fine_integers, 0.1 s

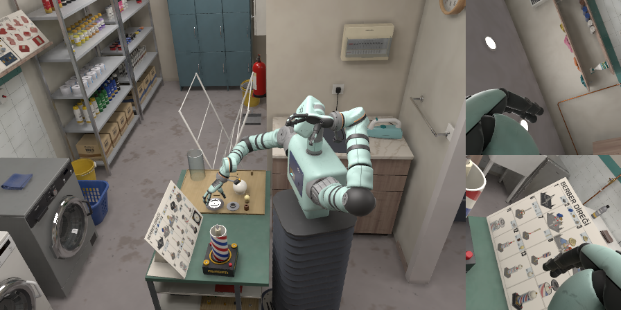R 423 -162 1109, 0 -1 -100, 96 26 -1, 81, tips 13 -11 103, 18 88 105, 3 90 105. L 154 260 1711, 81 54 -21, -58 69 -45, 81, tips 13 10 103, 18 -89 104, 3 -90 105. Base. Camera 511 1226 2340, -11 -81 -57, -98 18 -6
42273,-16215,110870,-19072,-24961,109,8060,1275,-1084,10307,1769,8801,10460,336,8999,10497,15413,26016,171058,-9055,15381,847,8060,1280,1041,10329,1782,-8909,10424,342,-8956,10524,0,0,0

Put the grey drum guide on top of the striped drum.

41211,-17986,109063,-19067,-24958,101,6696,1275,16,10407,1769,7601,10460,336,7799,10497,15458,25890,171072,-9049,15381,854,8060,1271,1030,10332,1784,-8903,10426,341,-8952,10525,0,0,0
